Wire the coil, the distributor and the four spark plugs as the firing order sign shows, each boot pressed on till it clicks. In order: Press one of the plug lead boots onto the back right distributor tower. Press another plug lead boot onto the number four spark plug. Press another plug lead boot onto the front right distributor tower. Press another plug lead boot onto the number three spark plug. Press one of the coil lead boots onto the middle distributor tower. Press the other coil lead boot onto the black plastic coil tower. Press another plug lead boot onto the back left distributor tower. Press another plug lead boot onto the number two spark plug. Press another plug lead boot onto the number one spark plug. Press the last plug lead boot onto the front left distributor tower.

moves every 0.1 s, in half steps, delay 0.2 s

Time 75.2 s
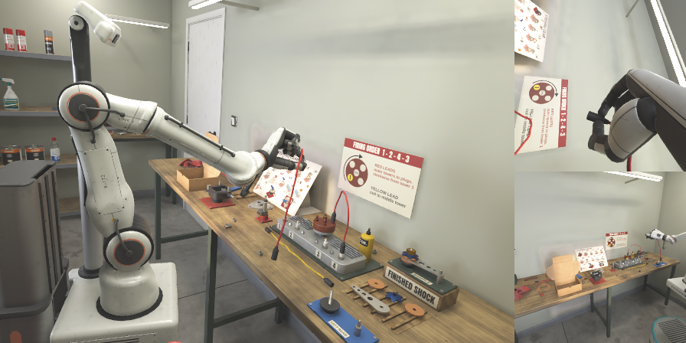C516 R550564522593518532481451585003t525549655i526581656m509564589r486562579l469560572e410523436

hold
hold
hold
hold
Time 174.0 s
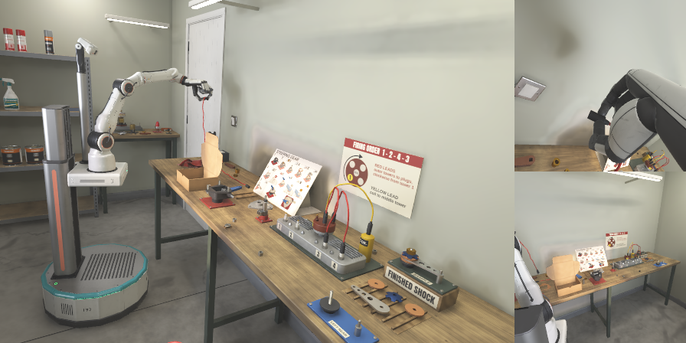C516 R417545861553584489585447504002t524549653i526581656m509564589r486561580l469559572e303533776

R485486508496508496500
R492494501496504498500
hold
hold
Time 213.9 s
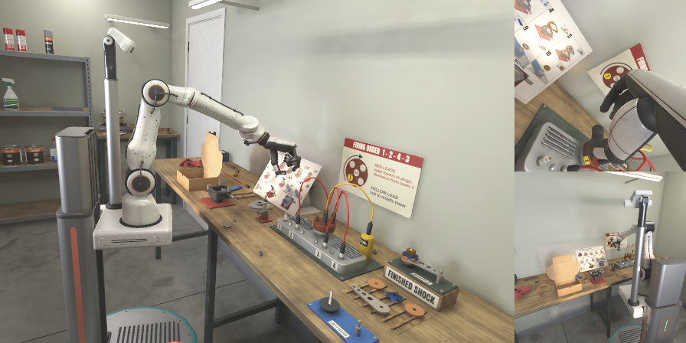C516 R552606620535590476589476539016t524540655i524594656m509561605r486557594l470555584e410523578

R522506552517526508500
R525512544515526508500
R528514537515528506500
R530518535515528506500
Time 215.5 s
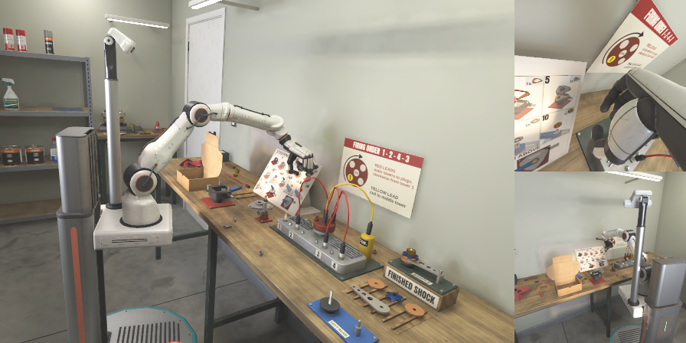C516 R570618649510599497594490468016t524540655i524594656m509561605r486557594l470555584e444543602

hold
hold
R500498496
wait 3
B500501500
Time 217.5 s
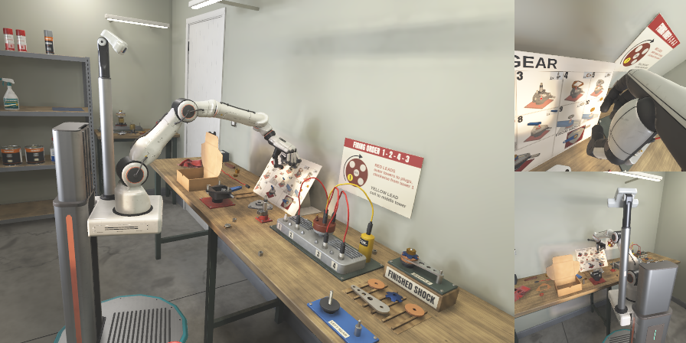C516 R549618678510599497594490468016t524540655i524594656m509561605r486557594l470555584e421543634

B477560500
B476563500
B475565500
B475566500
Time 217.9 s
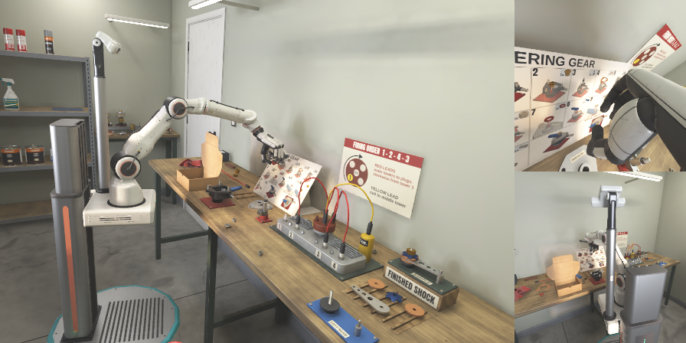C516 R533618701510599497594490468016t524540655i524594656m509561605r486557594l470555584e404543657

B474568500
B473569500
B473569501
B474569501
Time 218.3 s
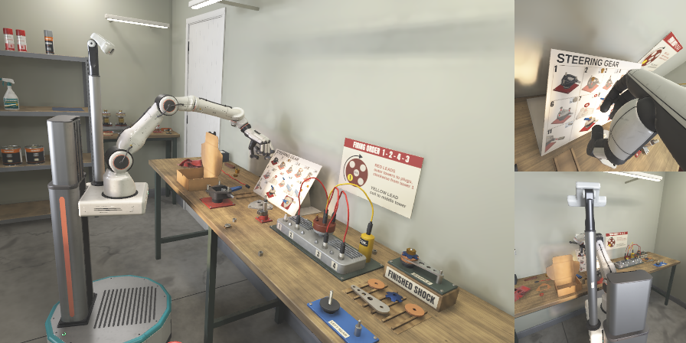C516 R515618726510599497594490468016t524540655i524594656m509561605r486557594l470555584e386543683

B474569500
B474568500
B474566500
B475565500
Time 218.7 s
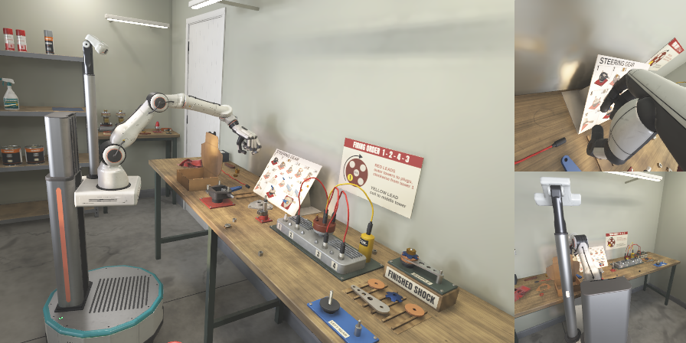C516 R496618753510599497594490469016t524540655i524594656m509561605r486557594l470555584e367543709

B476564500
B477561501
B477559501
B478556500
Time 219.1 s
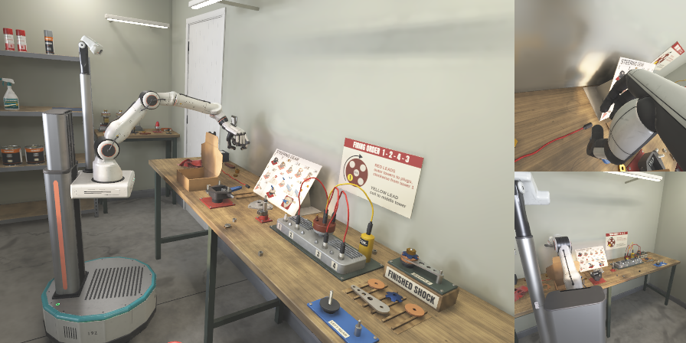C516 R479618778510599497594489469016t524540655i524594656m509561605r486557594l470555584e350543734

B480553500
B482548500
B483544500
B484540500
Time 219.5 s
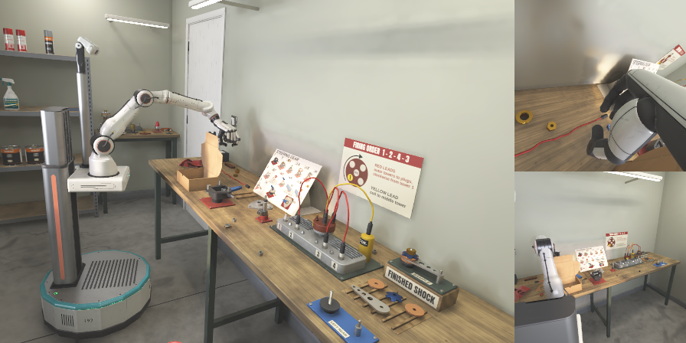C516 R464618799510599497594489469016t524540655i524594656m509561605r486557594l470555584e336543754

B486536500
B488532500
B489528500
B491523500
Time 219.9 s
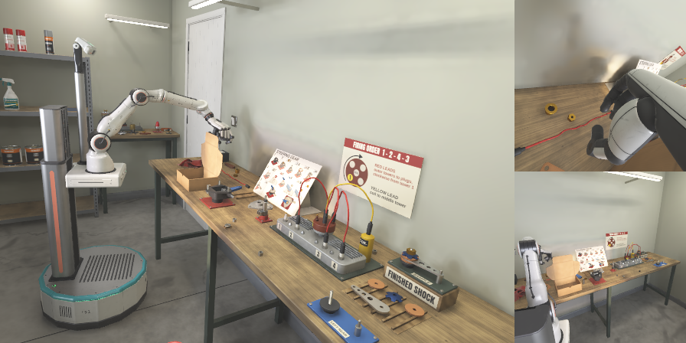C516 R453618814510599497594489469016t524540655i524594656m509561605r486557594l470555584e326543768

B494517500
B496511500
B497506500
hold
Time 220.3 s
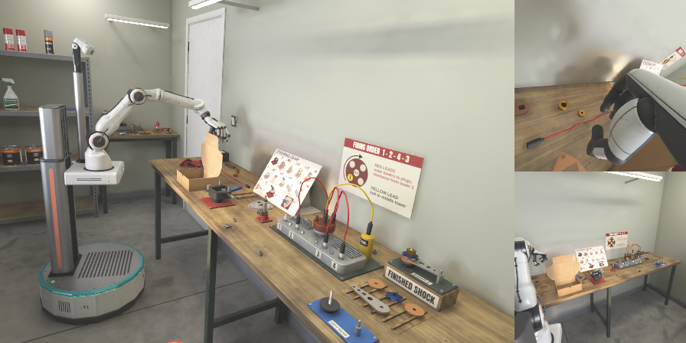C516 R447618822510599497594489469016t524540655i524594656m509561605r486557594l470555584e321543775

hold
hold
hold
hold
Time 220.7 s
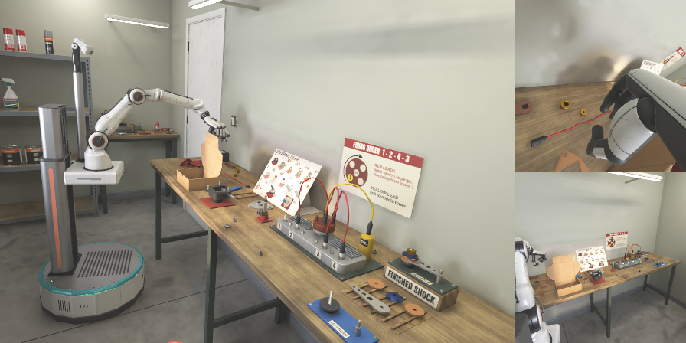C516 R447618822510599497594490469016t524540655i524594656m509561605r486557594l470555584e320543776

R502506500502500500500t499495500i499504500
R506518501506498497500t498489504i498510504
R515534506512496497500t496486513i497515514
R521548510516496496500t498485519i498510517
R528562515519494494500t500492515
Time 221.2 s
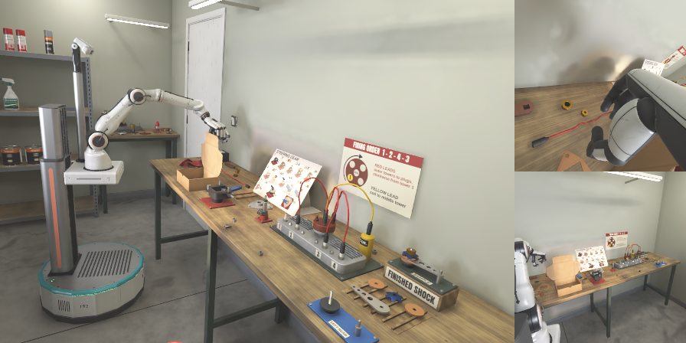C516 R448621824511599500595490469027t523533657i523601659m509562605r486557594l470555584e321544775

R530572517521494494500i500503506
R532574519523494493500t500499502
R532574519523494491500
R528568517521494492500t500500499
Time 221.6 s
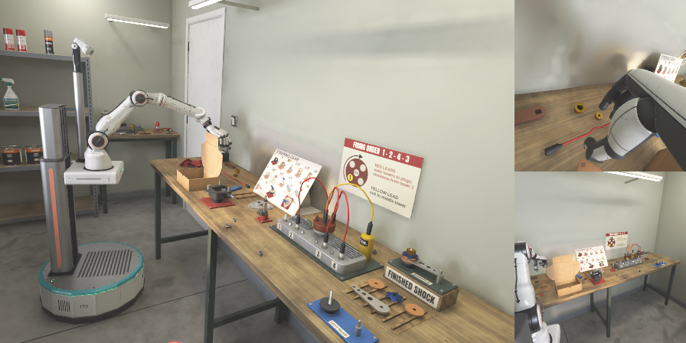C516 R455635828514598514595491472043t522522675i521611675m509562605r486557594l470555584e326548775

R523554512519494494500t500499500
R517538508513496495500
R511524505510498495500
R504508502
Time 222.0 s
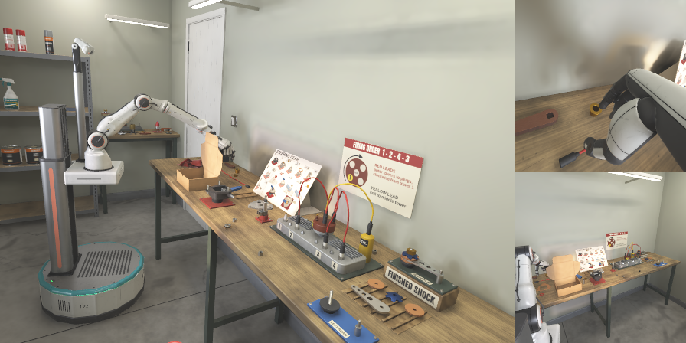C516 R461649832517595528596490475044t522521675i521612676m509562605r486557594l470555584e332553775

hold
hold
hold
R496514498
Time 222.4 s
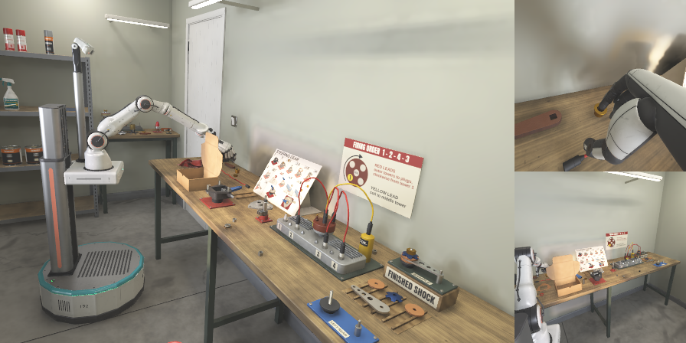C516 R462651833518593531596489475045t521521675i521612676m509562605r486557594l470555584e332554775

R496534498
R494548499
R496548498
R496536498
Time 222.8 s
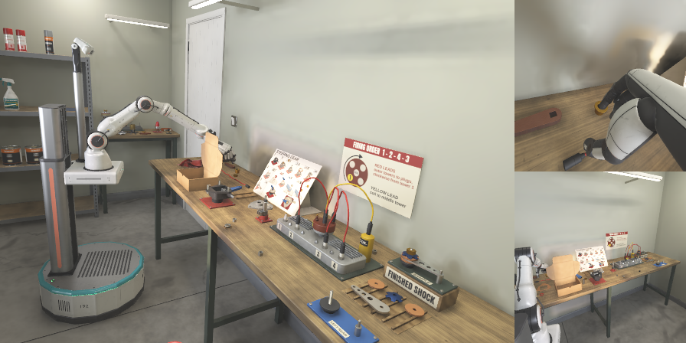C516 R462656833518593530596489475045t521521675i521612676m509562605r486557594l470555584e334556776

R498522498
hold
Rt499500500
hold
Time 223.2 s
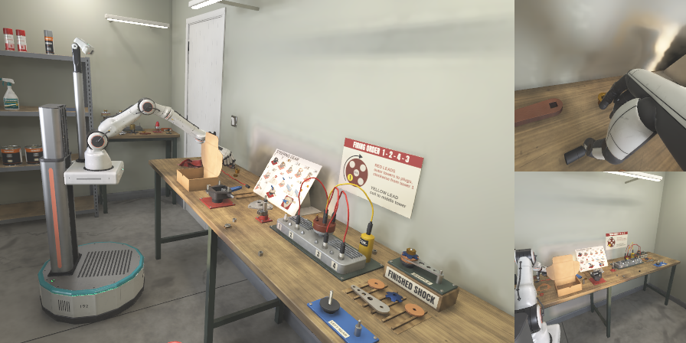C516 R461663833518593531596489475044t522522675i521612676m509562605r486557594l470555584e335558777

Rt498498500
hold
R496502500
R493500509t498499499
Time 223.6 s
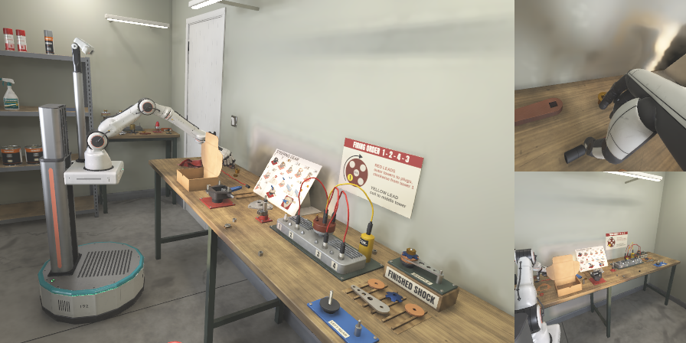C516 R461663833518593531596489475043t521522675i521612676m509562605r486557594l470555584e335558777

R486500520t499499499
R478500535t500499499
R473500545500500500500
R469500550t501500499
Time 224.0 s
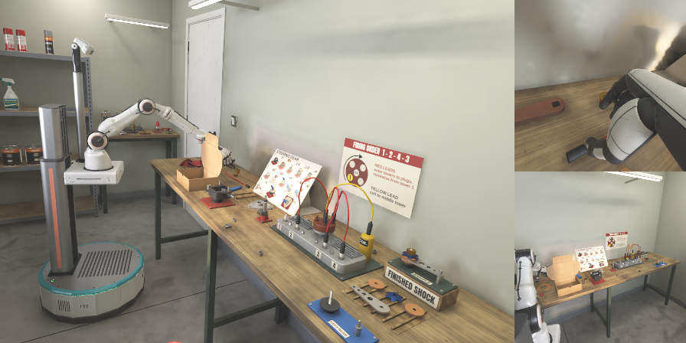C516 R460663836518593531596490475042t519523674i521612676m509562605r486557594l470555584e334558778

R469498550
R469498550t499501500
R469498550t499501500
R469498550
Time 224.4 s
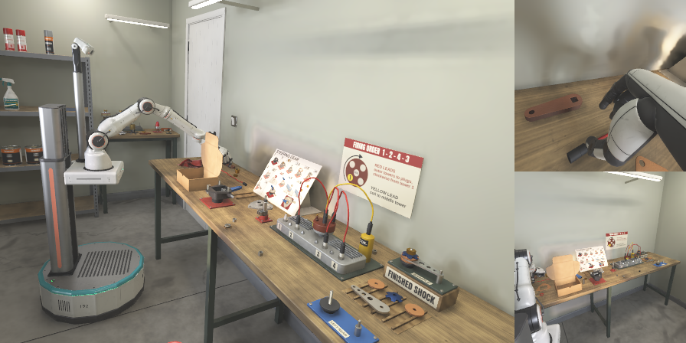C516 R453663847518593531596490475041t520524673i521612676m509562605r486557594l470555584e331558784

R472498543
R481498528t501499500
R489498513
R494498505
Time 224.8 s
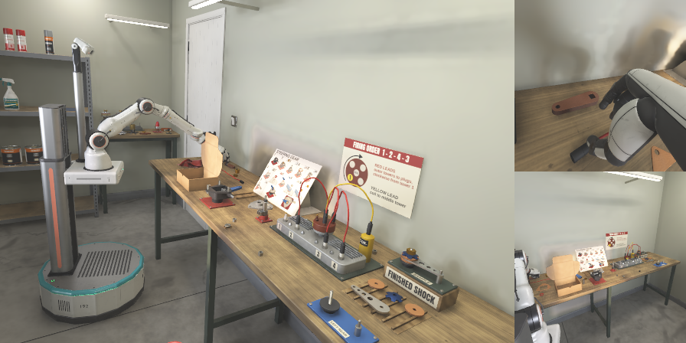C516 R448663857518594530596489475039t519527673i521612676m509562605r486557594l470555584e329559788

hold
Rt500499501
hold
R500496498t501498499i500496493
